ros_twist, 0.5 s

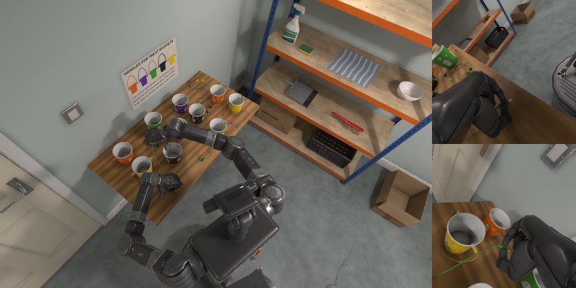R 646 16 980, 11 13 -99, 64 75 17, 0, tips 18 36 107, 19 54 108, 7 46 63, -10 43 56, -22 42 51. L 424 23 820, -5 0 -100, 17 98 -1, 0, tips 18 -36 106, 19 -54 108, 7 -45 64, -10 -41 57, -21 -41 52. Base. Camera -61 211 2143, 38 -36 -85, -60 -80 7

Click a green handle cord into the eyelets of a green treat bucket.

right_twist: {linear: {x: -0.007, y: -0.006, z: 0.055}, angular: {x: -0.02, y: 0.02, z: -0.35}}
right_gripper: {position: 0.000}
right_thumb: {thumb_x: 0.000, thumb_y: 0.000, thumb_z: 0.000}
right_index: {index_x: 0.000, index_y: 0.000, index_z: 0.000}
right_middle: {middle_x: 0.000, middle_y: 0.000, middle_z: 0.000}
right_ring: {ring_x: 0.000, ring_y: 0.000, ring_z: 0.000}
right_little: {little_x: 0.000, little_y: 0.000, little_z: 0.000}
left_twist: {linear: {x: -0.001, y: 0.056, z: 0.203}, angular: {x: -0.04, y: -0.02, z: 0.26}}
left_gripper: {position: 0.000}
left_thumb: {thumb_x: 0.000, thumb_y: 0.000, thumb_z: 0.000}
left_index: {index_x: 0.000, index_y: 0.003, index_z: -0.001}
left_middle: {middle_x: 0.000, middle_y: 0.000, middle_z: -0.002}
left_ring: {ring_x: 0.000, ring_y: -0.002, ring_z: -0.004}
left_little: {little_x: 0.000, little_y: 0.000, little_z: 0.000}
cmd_vel: {linear: {x: 0.000, y: 0.000}, angular: {z: 0.000}}
